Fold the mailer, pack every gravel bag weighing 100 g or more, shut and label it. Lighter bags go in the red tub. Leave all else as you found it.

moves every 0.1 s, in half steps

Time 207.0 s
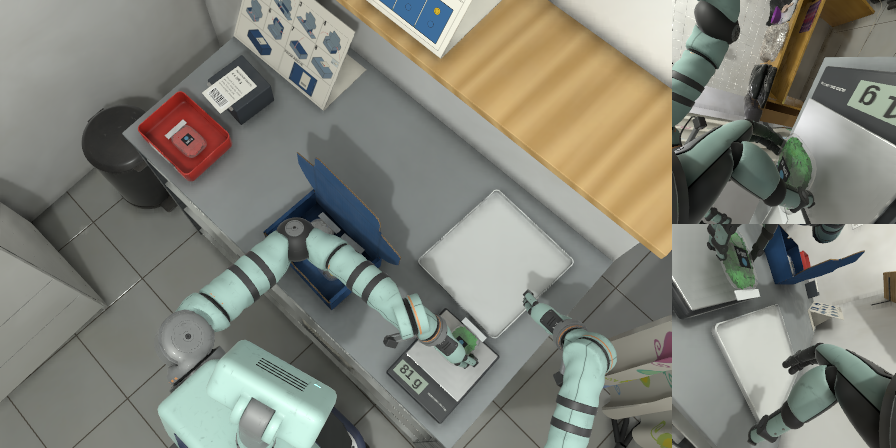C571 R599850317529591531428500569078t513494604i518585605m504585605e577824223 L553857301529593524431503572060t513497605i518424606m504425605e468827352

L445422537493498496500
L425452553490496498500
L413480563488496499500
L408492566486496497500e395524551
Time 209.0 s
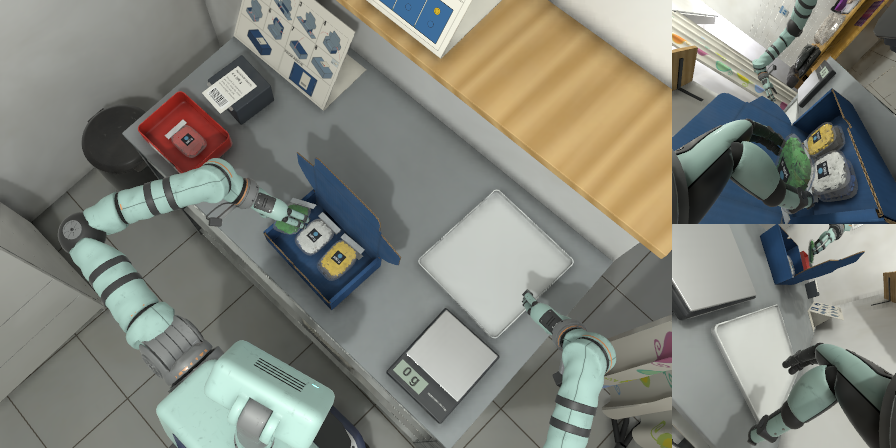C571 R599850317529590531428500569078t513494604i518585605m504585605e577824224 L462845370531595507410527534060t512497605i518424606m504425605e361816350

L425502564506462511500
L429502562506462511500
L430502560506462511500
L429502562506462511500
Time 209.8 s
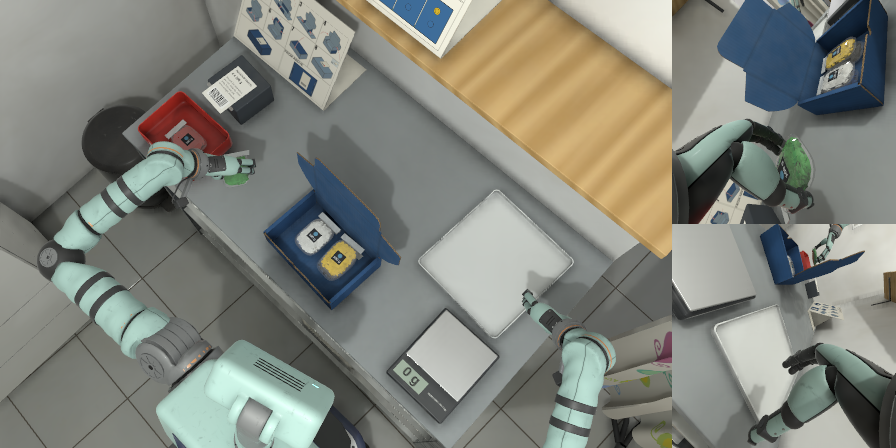C571 R599850317529590531428500569078t513494604i518585605m504585605e577824224 L431847399507597525403512480060t512497605i518424606m504425605e351820338

L429502562506462510500
L429502564508462512500e500480500
L429502564508462512500
L431502563506462511500
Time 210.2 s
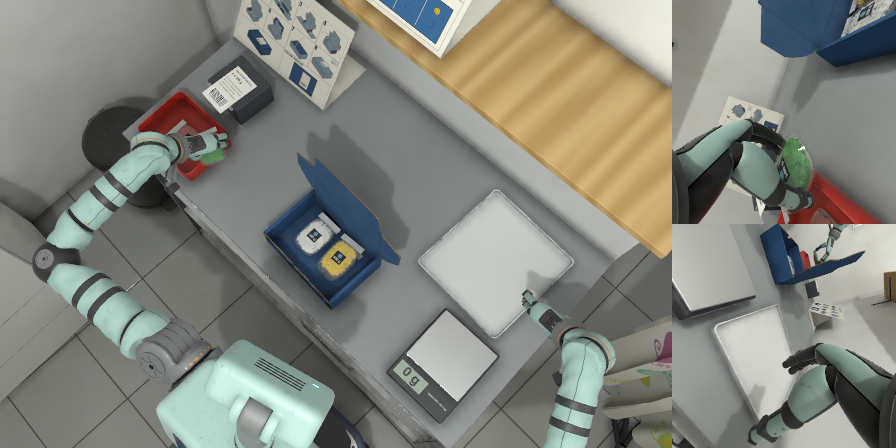C571 R599850317529591531428500569078t513494604i518585605m504585605e577824224 L415848414493596529411507454060t512497605i518424606m504425605e350817337

L431504563506462511500
L432512561508462512500
L435524555508466510500
L455544537505476507500
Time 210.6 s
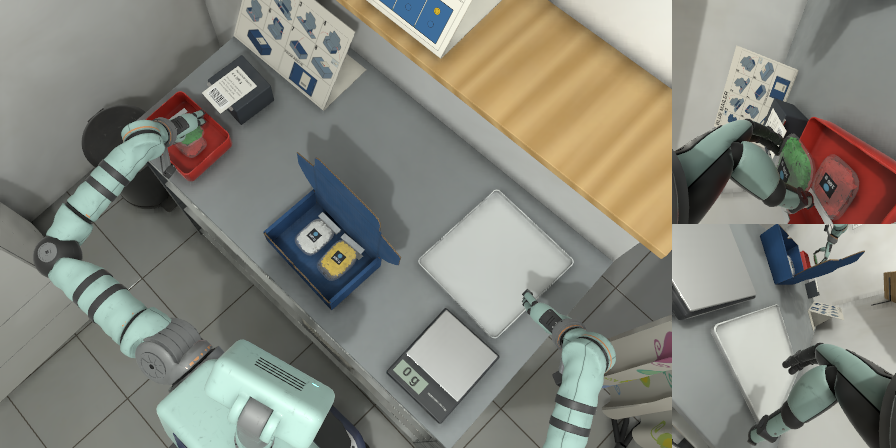C571 R599850317530590531428500569078t513494604i518585605m504585605e577824224 L401852428478593528426503433060t512497605i518424606m504425605e352815340

L478562518503488505500
L489570504
L494568499502498500500t501481499m500507499
L497540497
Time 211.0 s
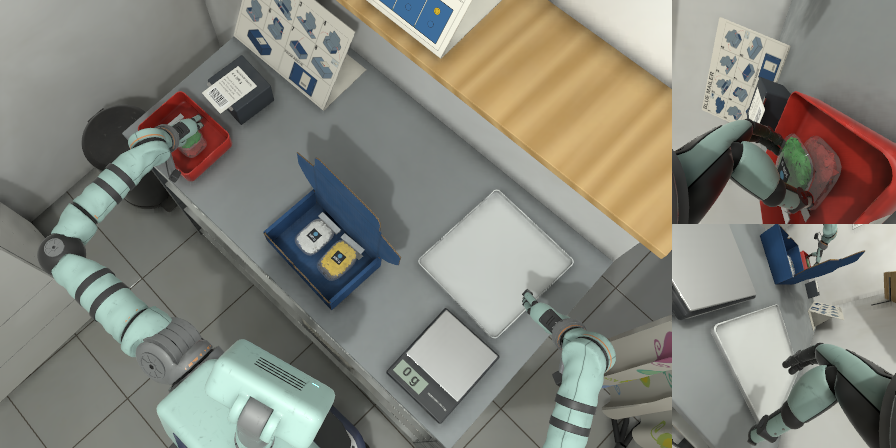C571 R599850317530590531428500569078t513494604i518585605m504585605e577824224 L398867430475593528430503429060t512497605i518424606m504425605e352817341

hold
hold
hold
hold
hold
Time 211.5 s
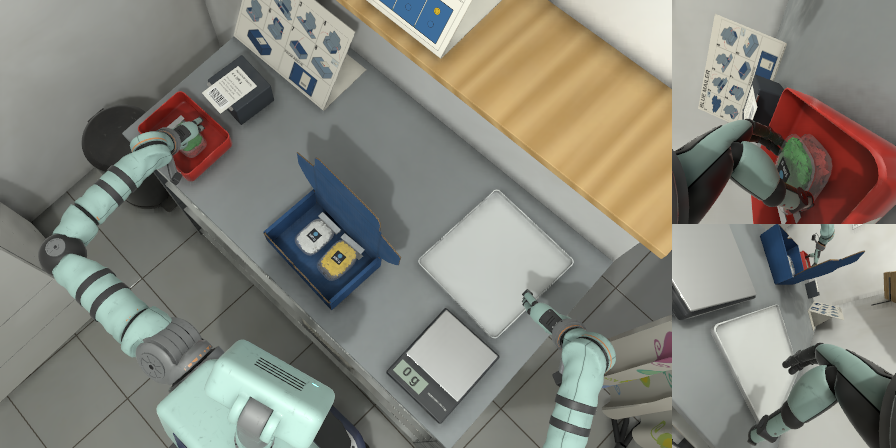C571 R599850317529590531428500569078t513494604i518585605m504585605e577824224 L398868430475593528430503429060t512497605i518424606m503425605e352818341

L501496496
L501496494
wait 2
Rt500502500i500499500 Lt501485500i500510500m500505500
Rt500501500m500499500 Lt500495500i500503500m500502500
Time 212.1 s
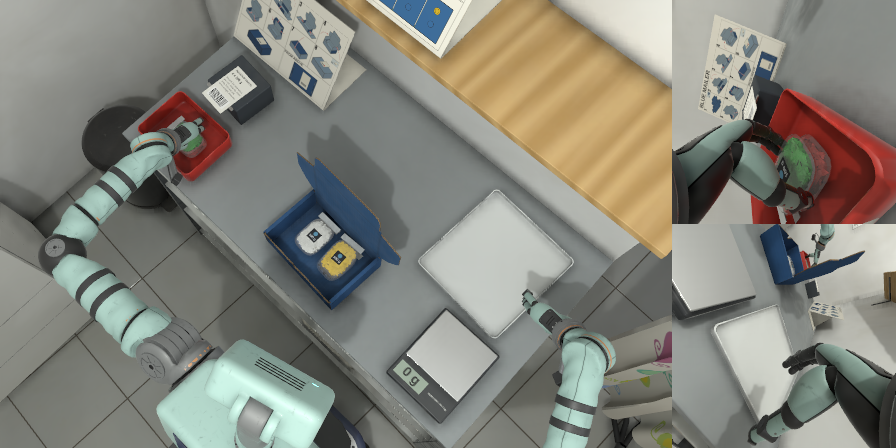C571 R599850317529590531428500569078t513494604i518584605m504585605e577824224 L398868430475593528430503429060t512497605i518424606m503425605e352818341

Lt500501500i500499500m500499500
Lt500501500i500499500m500499500
Lt500501500i500498500m500498500
Lt500502500i500498500m500497500
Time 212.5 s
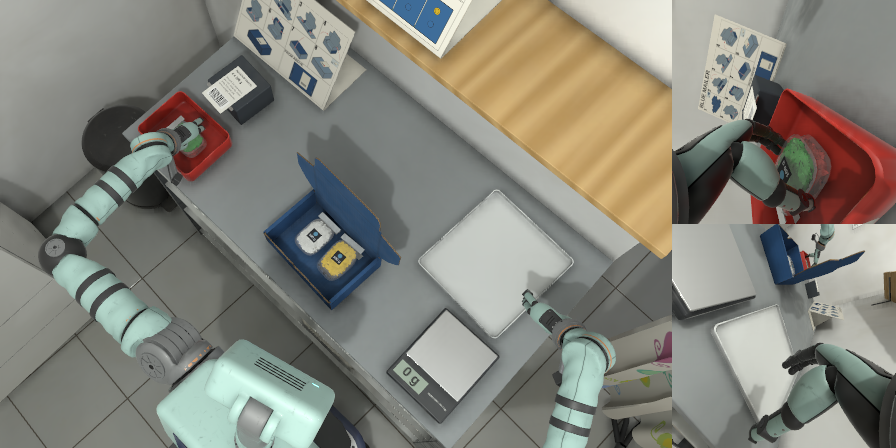C571 R599850317529590531428500569076t513495604i518584605m504584605e577824224 L398868430475593528430503429064t512499605i518423606m503424605e352818341

Lt500505500i500494500m500493500
Li500495500m500493500
hold
hold
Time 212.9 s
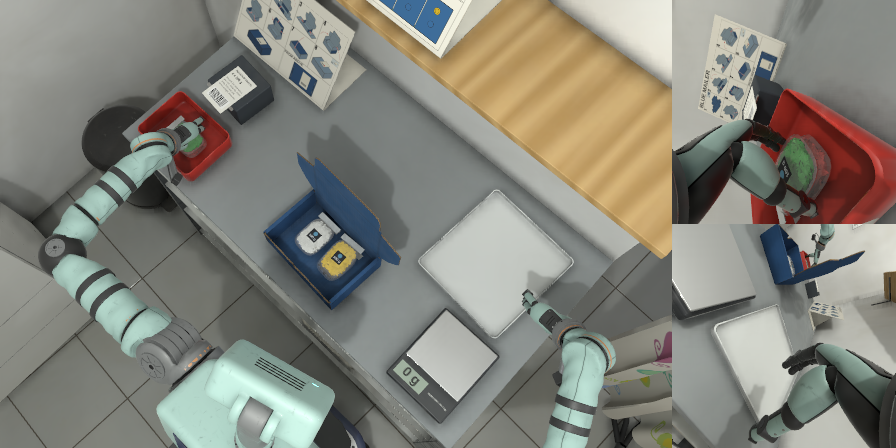C571 R599850317529590531428500569076t513495604i518584605m504584605e577824224 L398868430475593528430503429075t512504604i518417606m503417605e352818341

L500488498
L500450498
L501412494
R495494493502494502500 L516406485498510502500
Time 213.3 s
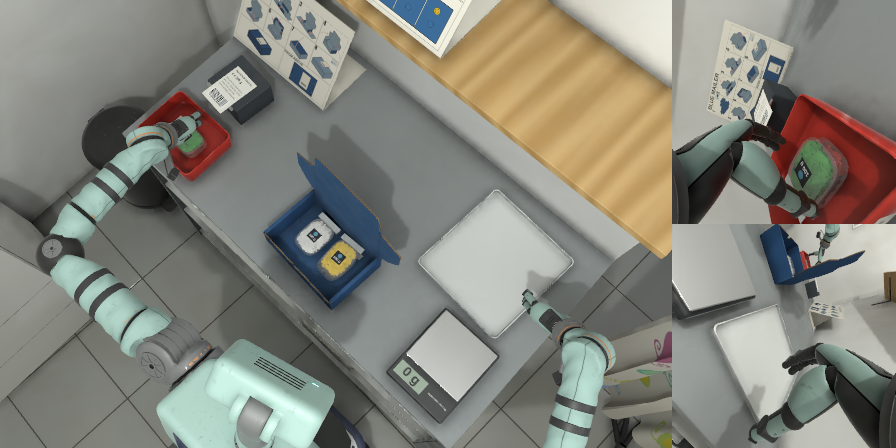C571 R599850317529590531428500569076t513495604i518584605m504584605e577824224 L398859430475593528430503429076t512504605i518417606m503416605e352815340

R490490488503488507500 L530418476496522501500
R488490487502484509500 L542450468496530501500
R488490487500484508500 L549478464494534499500
R488492487501486506500 L553490464492536498500
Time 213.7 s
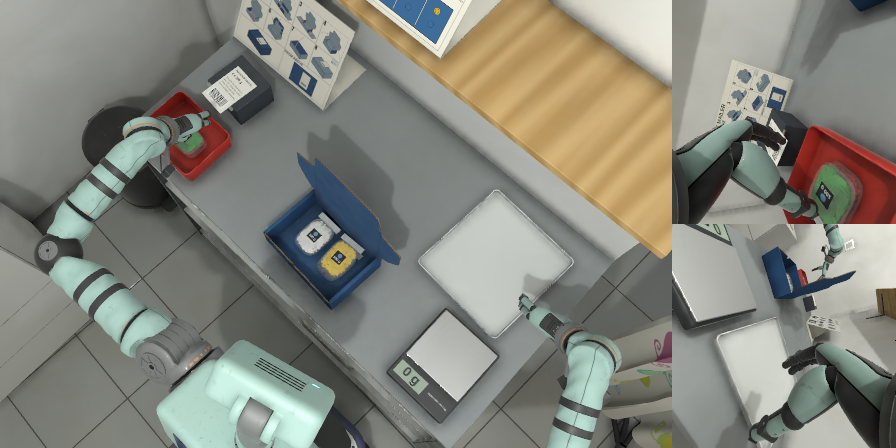C571 R596849315521591535421495561076t513495604i518584605m504584605e577824224 L407848424481594530417501445076t512504605i518417606m503416605e352814340

R488490487501486506500 L553492462494538501500
R488490487500486508500 L552494460494538501500
R486490489502486509500 L554494460492538498500e512484513
R486490489502486509500 L553494462492536498500
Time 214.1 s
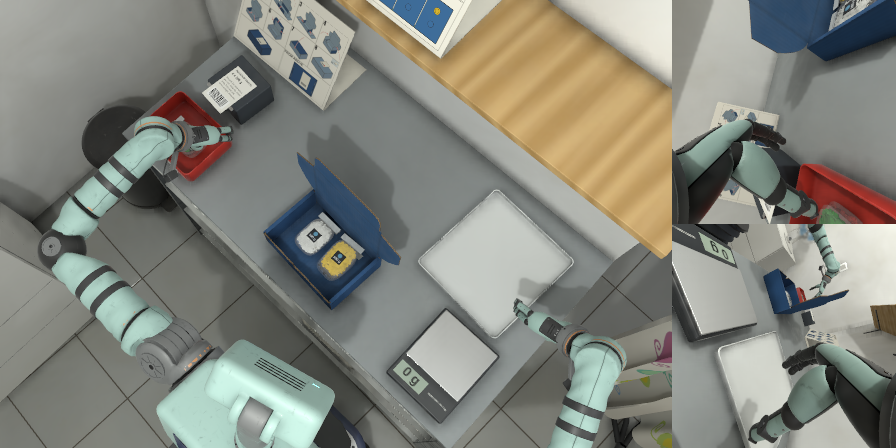C571 R593847313512592537415490552076t513495604i518584605m504584605e577824224 L419847416489595529404498471076t512504605i518417606m503416605e354812343

R488492487500484508500 L551494462494536499500
R488494487501484506500 L551496462494538501500
R488490489503486507500 L553494462492538500500
R488490487502486509500 L553492462492538498500
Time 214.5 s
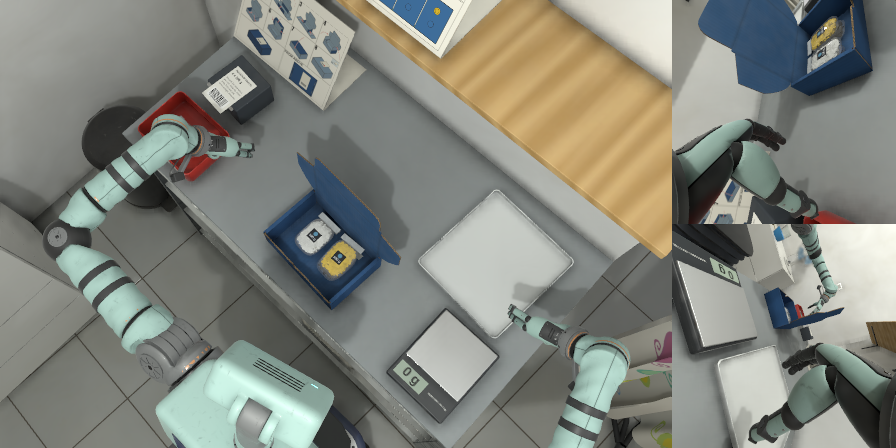C571 R591846311503592539411485542076t513495604i518584605m504584605e577824225 L431846408496596527400497498076t512504605i518417606m503416605e358809347

R488490487500486508500 L552492460494538499500
R488490489500486508500 L552494460494536499500
R486490489500484508500 L551494462492536498500
R488492487501484506500e497508516 L551494462492538498500
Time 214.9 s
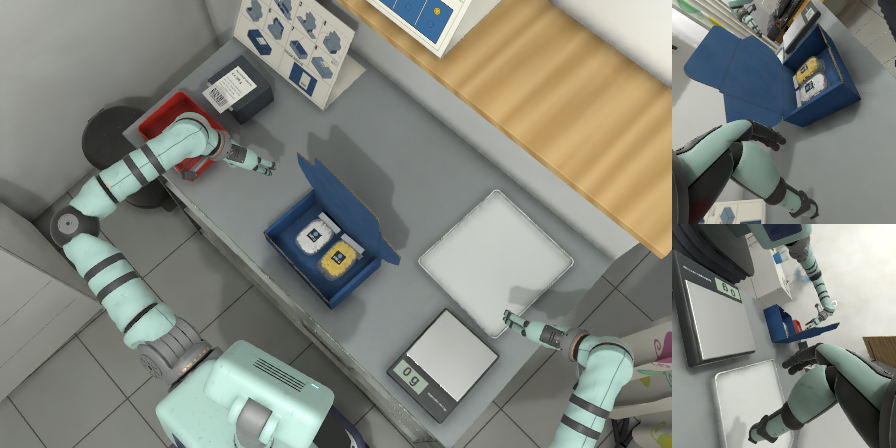C571 R588844309492592539408478532076t513495604i518584605m504584605e577824227 L443846400504598522404498527076t512504605i518417606m503416605e365801351

R488492487503486507500e497512516 L549492464494536499500e563408512
R490494490501490506500e497512516 L537492471496528499500e553438509
R491492492499492504500e496510518 L528494475496520499500e534480512
R491492494501494504500e496510518 L521496480496516499500e524502513
